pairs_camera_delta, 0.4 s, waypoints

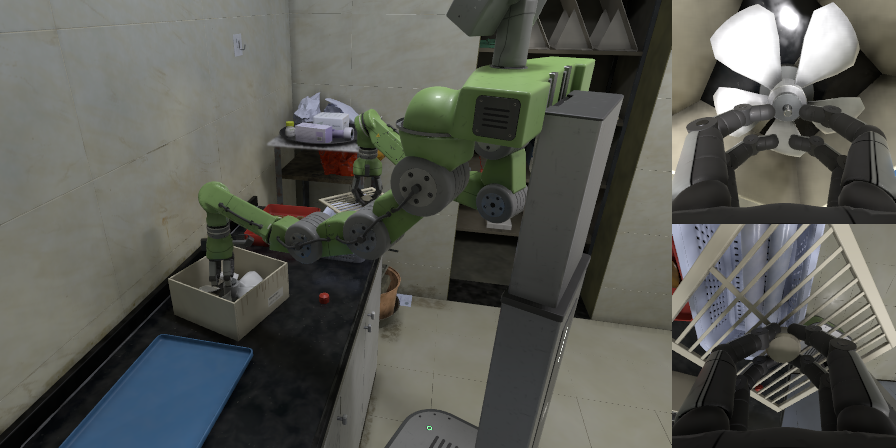R 101 -79 1531, 0 90 43, 99 4 -9, 6, tips 20 -10 145, 18 12 145, -18 8 145, -18 -10 146. L -314 161 1296, -2 90 43, 10 43 -90, 23, tips 19 22 131, 18 -17 131, -18 -13 130, -18 13 130. Base. Camera 788, 0 -90 -43

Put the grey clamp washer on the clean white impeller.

R: position x=+0 y=+0 z=+0 rotation rx=+0.1 ry=+0.0 rz=+0.0 grip=-6 thumb thumb_x=-5 thumb_y=+24 thumb_z=-14 index index_x=+5 index_y=-41 index_z=-31 middle middle_x=+5 middle_y=-36 middle_z=-28 ring ring_x=+6 ring_y=+35 ring_z=-22 | L: position x=+1 y=+1 z=+0 grip=+8 thumb thumb_x=+0 thumb_y=+5 thumb_z=+0 index index_x=+0 index_y=-5 index_z=+0 middle middle_x=+0 middle_y=-5 middle_z=+0 ring ring_x=+0 ring_y=+5 ring_z=+0 | base forward=+0 left=+0 turn_left=+0.0
